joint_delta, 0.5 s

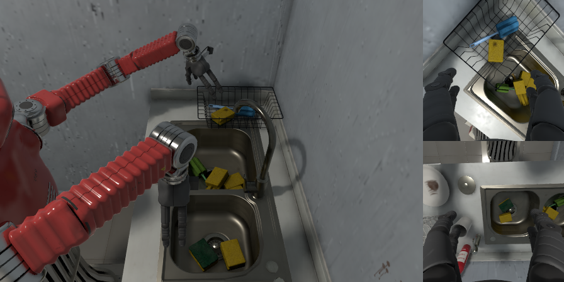R joints 143 21 -121 86 134 -86 -39, 513 -101 1131, 0 0 -100, 0 100 0, 126, tips 18 -74 147, 18 74 147, -18 74 147, -18 -74 147. L joints 89 59 -50 77 64 -106 139, 600 535 1070, 29 15 -94, 65 -75 8, 126, tips 18 74 147, 18 -74 146, -18 -74 146, -18 74 147. Torso joints 367. Camera 549 -532 1796, 6 72 -69, 100 -4 5

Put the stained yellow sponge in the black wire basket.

done
